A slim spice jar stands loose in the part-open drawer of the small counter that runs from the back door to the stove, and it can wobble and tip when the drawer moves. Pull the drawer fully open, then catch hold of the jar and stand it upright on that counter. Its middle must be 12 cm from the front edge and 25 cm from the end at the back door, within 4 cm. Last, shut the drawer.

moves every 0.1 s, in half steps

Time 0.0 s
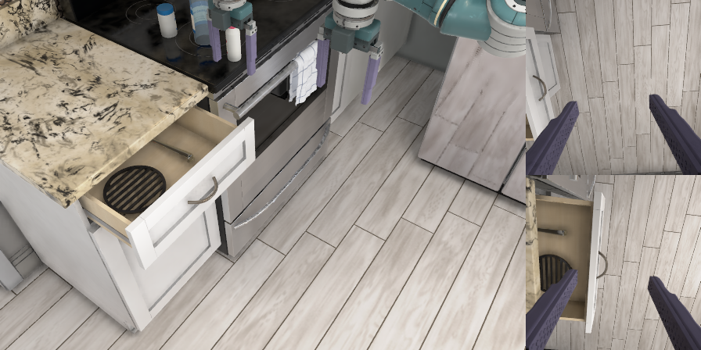C549 R480652463500600500582500443080e484597518 L532637420500600500582500443080e578582389

hold
R500502500 L500502500
R500510500e500510500 L500510500e500510500
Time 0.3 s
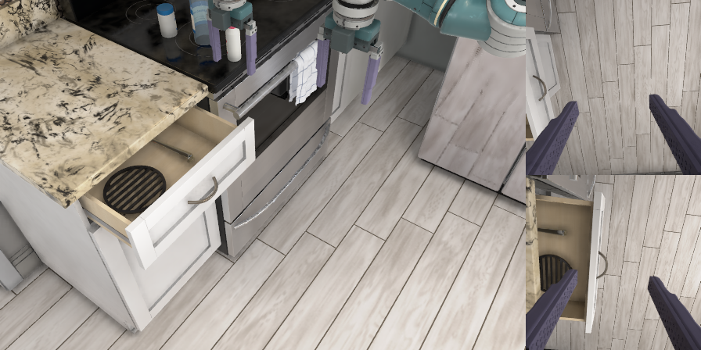C549 R480652463500600500582500443080e484597518 L532637420500600500582500443080e578582389

R500522500e500522500 L500522500e500522500
R500532500e500534500 L500532500e500534500
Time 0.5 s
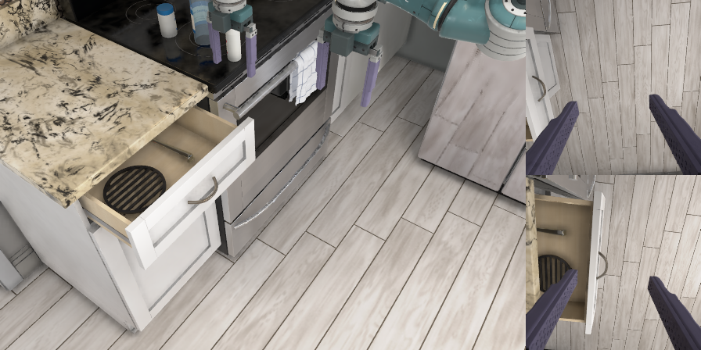C549 R480654463500600500582500443080e484599518 L532639420500600500582500443080e578584389

R500540500e500540500 L500540500e500540500
R500548500e502544500 L500548500e500546500
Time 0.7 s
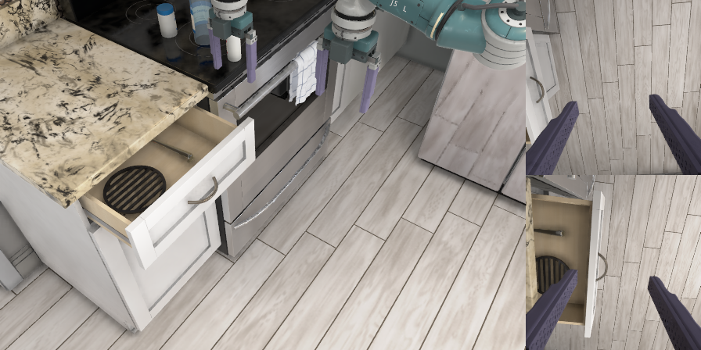C549 R480658463500600500582500443080e484603518 L532643420500600500582500443080e578588389

R500556500e502548500 L500556500e502550500
R500554500e502548500 L500552500e502548500
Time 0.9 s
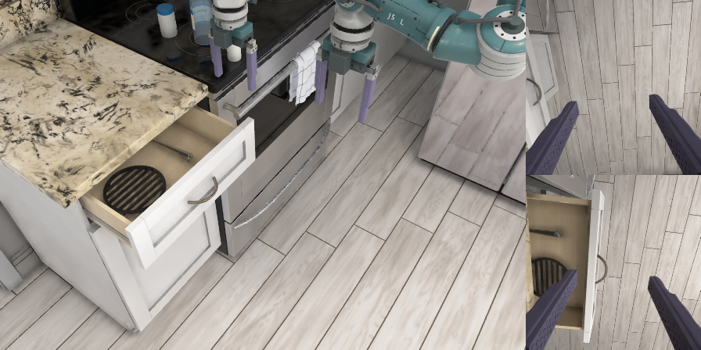C549 R480663463500600500582500443080e485608518 L532649420500600500582500443080e578593389

R500548500e500546500 L500548500e500546500
R500544500e500546500 L500544500e500546500
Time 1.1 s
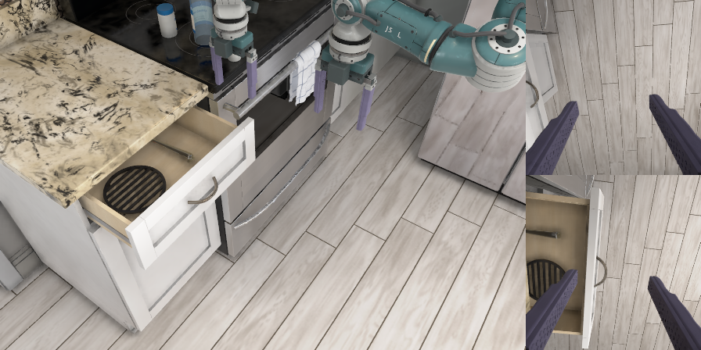C549 R480669463500600500582500443080e485612518 L532654420500600500582500443080e578598389

R500544500e500544500 L500544500e500546500
R500542500e500544500 L500542500e500544500
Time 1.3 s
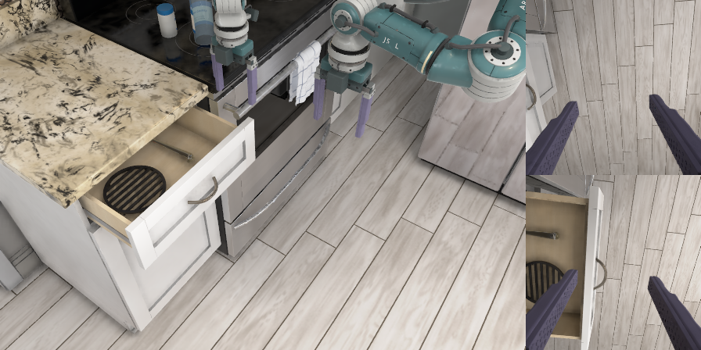C549 R480673463500600500582500443080e485617518 L532658420500600500582500443080e578603389

R500544500e500544500 L500544500e500544500
R500542500e500544500 L500542500e500542500
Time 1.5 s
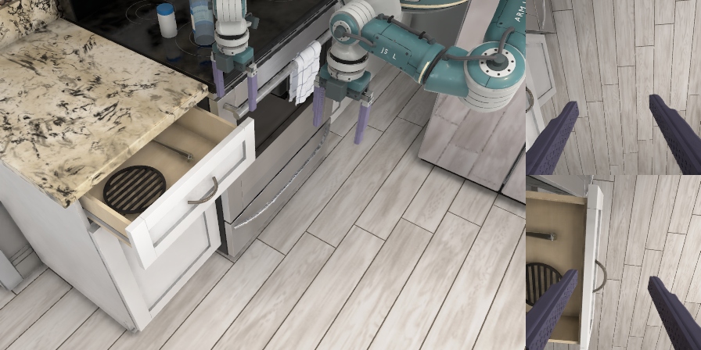C549 R480677463500600500582500443080e485621518 L532663420500600500582500443080e578607389

R500544500e500544500 L500544500e500544500
R500542500e500544500 L500544500e500544500
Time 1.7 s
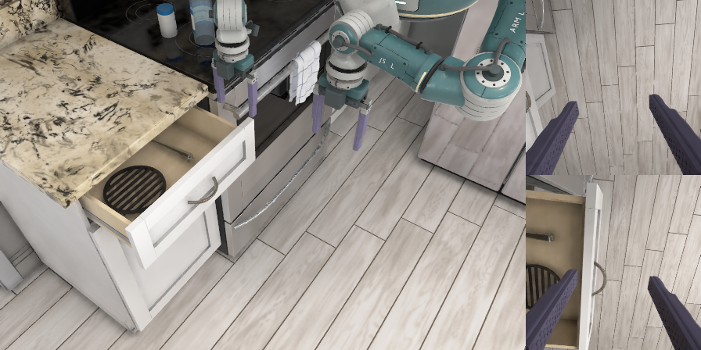C549 R480682463500600500582500443080e485626518 L532667420500600500582500443080e578612389

R500544500e500544500 L500544500e500544500
R500544500e500544500 L500544500e500544500
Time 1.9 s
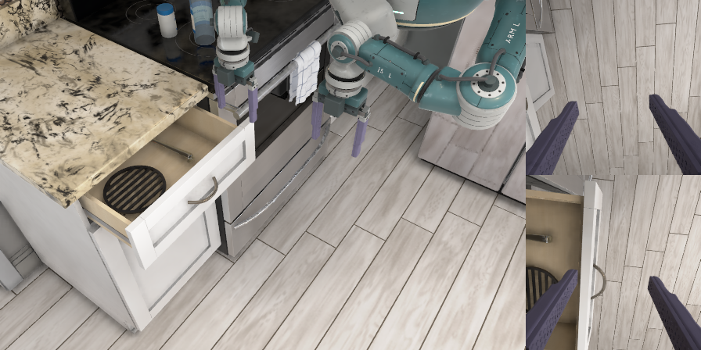C549 R480686463500600500582500443080e485630518 L532672420500600500582500443080e578616389

R500544500e500544500 L500542500e500544500
R500542500e500542500 L500542500e500542500
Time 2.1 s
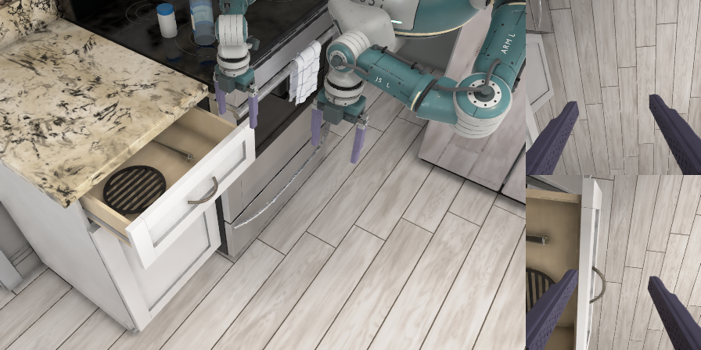C549 R480691463500600500582500443080e485635518 L532676420500600500582500443080e578621389

R500542500e500542500 L500542502e500542500
R500542500e500542500 L500544500e500542500
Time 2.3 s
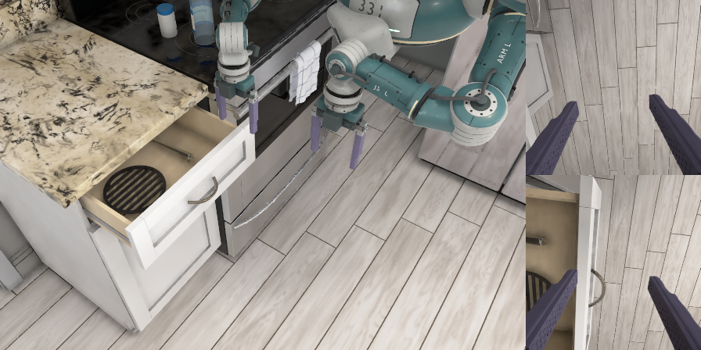C549 R480695463500600500582500443080e485639518 L532680420500600500582500443080e578625389

R500544500e500544500 L500544500e500544500
R500544500e500544500 L500544500e500544500
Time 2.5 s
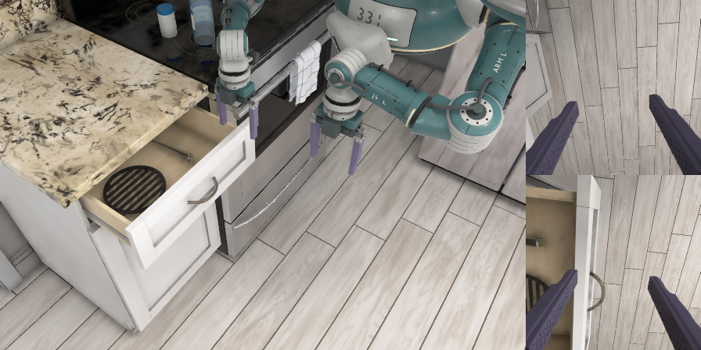C549 R480699463500600500582500443080e485643518 L532685420500600500582500443080e578629389

R500544500e500544500 L500542500e500544500
R500540500e498542500 L500540500e500542500
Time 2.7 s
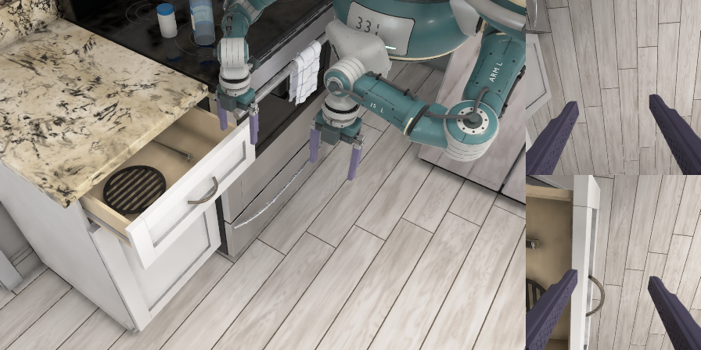C549 R480704463500600500582500443080e485648518 L532689420500600500582500443080e578634389

R500534500e496540499 L500534500e498540498
R500524500e496534499 L500526500e498532498
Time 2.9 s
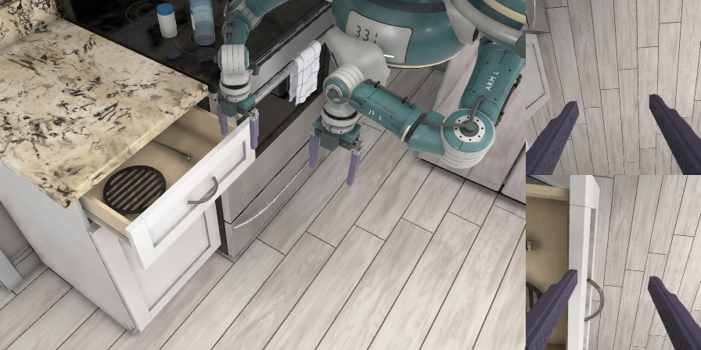C549 R480708463500600500582500443080e485652518 L532693420500600500582500443080e578638389

R500514500e498522500 L500514500e498518500
hold
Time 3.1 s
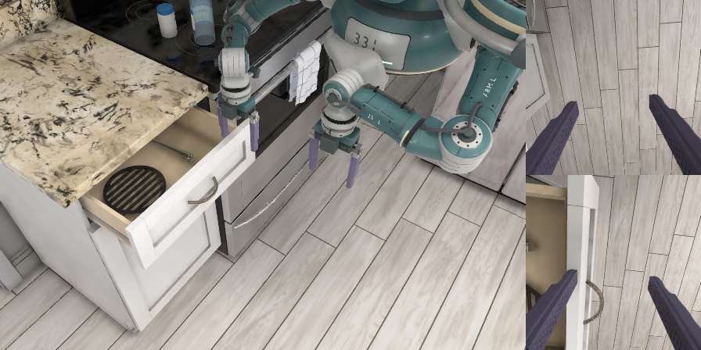C549 R480709463500600500582500443080e484655518 L532695420500600500582500443080e578640389

hold
hold
L500502500
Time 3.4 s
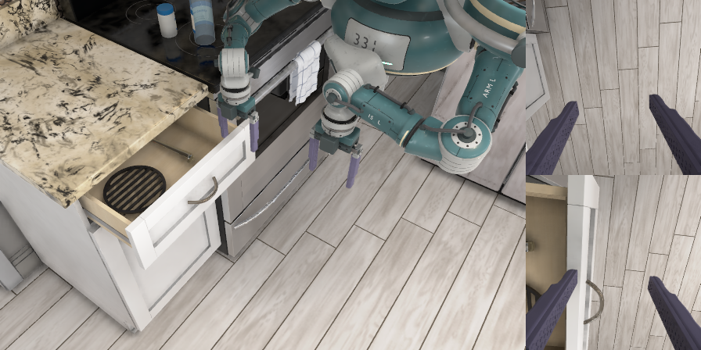C549 R480709463500600500582500443080e484655518 L532695420500600500582500443080e578640389

hold
R500502500500500500460
R499502496500500502460 L507500495
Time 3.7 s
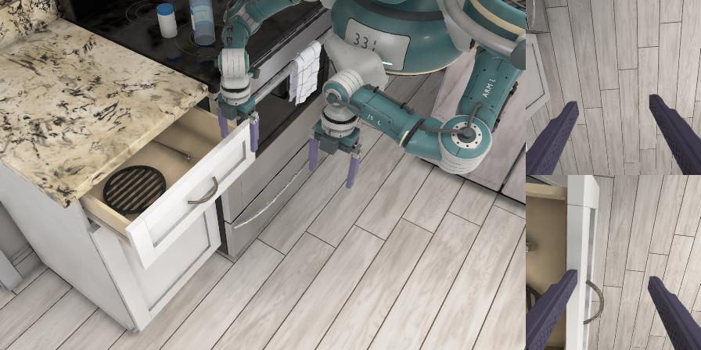C549 R480709463500600500582500443080e484655518 L532695420500600500582500443080e578640389

R498506489499500506460 L519500490
R496510479497498512500 L537500479
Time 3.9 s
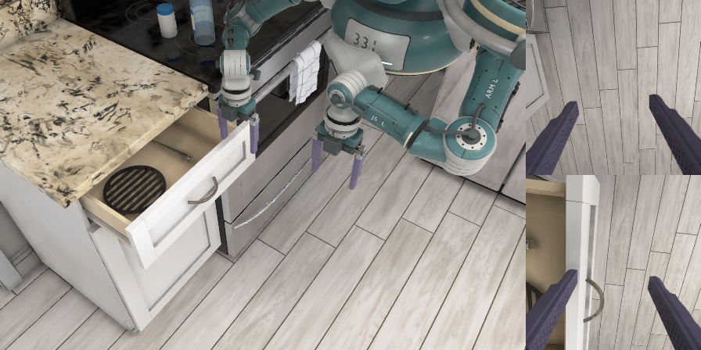C549 R480710462497600500582502443077e485655517 L534695419500600500582500443080e579640388

R493516468496498518500 L552502468
R487526456495498523460 L570502458
